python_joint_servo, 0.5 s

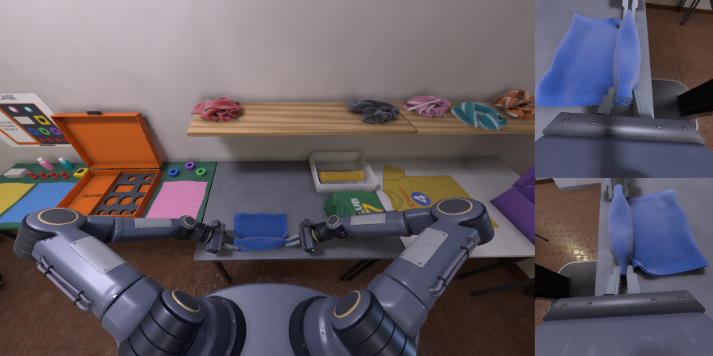R joints 48 62 33 119 -11 18 -107, 354 -90 22, -1 75 -66, 100 1 0, 10. L joints 55 59 34 118 -11 24 -112, 352 135 23, 1 -75 -66, -100 -1 0, 31. Torso joints 522. Base. Head 0 48. Camera 51 0 774, 67 0 -74, 0 -100 0
right.servo_j([0.833, 1.083, 0.573, 2.071, -0.187, 0.322, -1.866])
right.gripper.move(0.010)
left.servo_j([0.964, 1.038, 0.593, 2.053, -0.186, 0.421, -1.946])
left.gripper.move(0.031)
torso.move(0.522)
base.move(0.000, 0.000, 0.000)
head.move(0.002, 0.837)

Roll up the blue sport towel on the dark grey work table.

right.servo_j([0.832, 1.083, 0.573, 2.071, -0.188, 0.324, -1.867])
right.gripper.move(0.005)
left.servo_j([0.964, 1.040, 0.592, 2.052, -0.186, 0.423, -1.945])
head.move(0.005, 0.836)
